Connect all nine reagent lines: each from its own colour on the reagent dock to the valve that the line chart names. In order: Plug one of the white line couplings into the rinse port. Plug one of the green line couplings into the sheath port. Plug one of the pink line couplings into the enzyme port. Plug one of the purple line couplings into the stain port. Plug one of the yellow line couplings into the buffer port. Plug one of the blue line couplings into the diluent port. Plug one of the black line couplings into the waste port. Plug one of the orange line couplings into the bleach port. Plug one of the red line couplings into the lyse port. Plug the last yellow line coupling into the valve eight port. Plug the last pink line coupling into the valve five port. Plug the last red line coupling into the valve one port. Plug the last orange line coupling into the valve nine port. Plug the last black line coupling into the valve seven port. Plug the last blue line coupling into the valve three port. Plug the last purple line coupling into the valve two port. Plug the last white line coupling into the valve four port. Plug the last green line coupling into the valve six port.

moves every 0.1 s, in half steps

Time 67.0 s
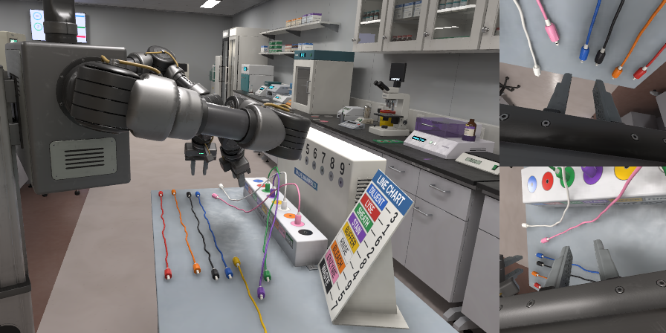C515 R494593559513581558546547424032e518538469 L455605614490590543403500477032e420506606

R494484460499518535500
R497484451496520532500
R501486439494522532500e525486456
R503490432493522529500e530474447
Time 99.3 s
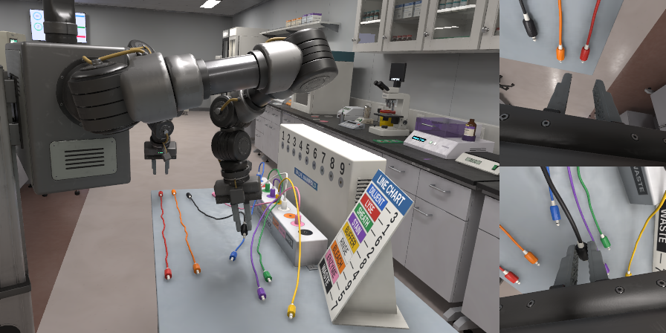C515 R500602486519598505598481492015e526498452 L420604611491590543402500478032e400502616

R541466517532516492500
R541470517532516492500
R541474517534516492500
R541480516534516492500e514512437
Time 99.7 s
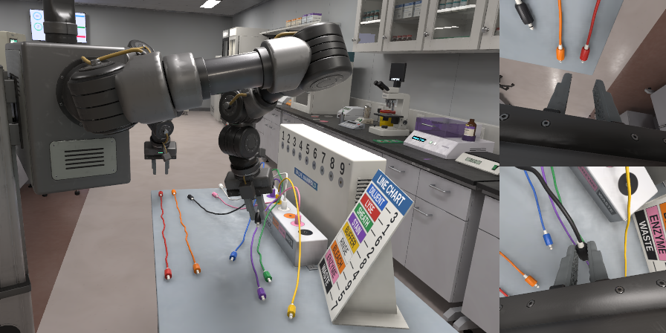C515 R509595489527593526595480475015e530498438 L420604611491590543402500478032e400502616

R539486515532516492500e512516443
R541488516532516492500
R541490516532516492500
R541490516535516490500
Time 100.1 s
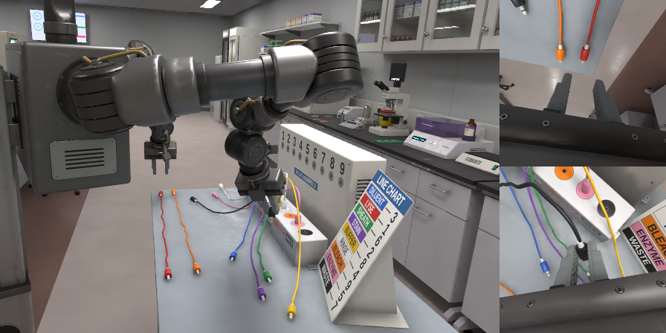C515 R518593493536583543590482459015e532503426 L420604611491590543402500478032e400502616

R539490515535514490500
R539488515532514492500
R539488515534516492500
R539488517534516492500
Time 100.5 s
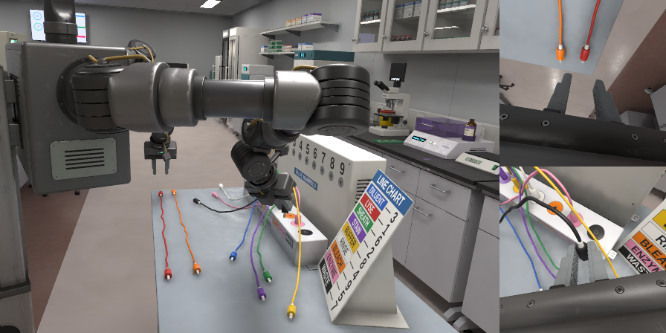C515 R527590496547568557583488445015e533516410 L420604611491590543402500478032e400502616

R539488515534514492500
R539490515532514492500
R540496513528514490500
R537508514523510493500
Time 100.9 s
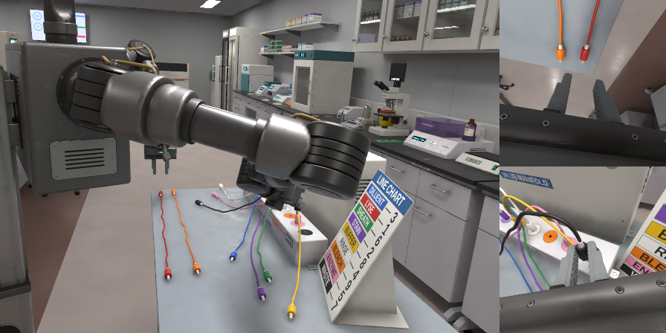C515 R535590499557552564576497435015e528537394 L420604611491590543402500478032e400502616

R532522519516506495500e481564494
R525532521509504497500e491546516
R517538520e495534522
R510532516
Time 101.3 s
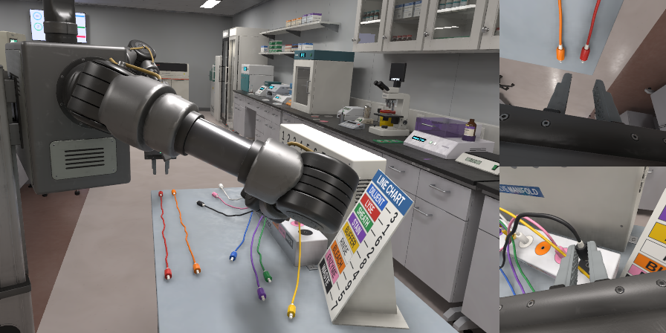C515 R541596502561546565573500432015e525547395 L420604611491590543402500478032e400502616

R505520510
R503508505
R499502502
hold
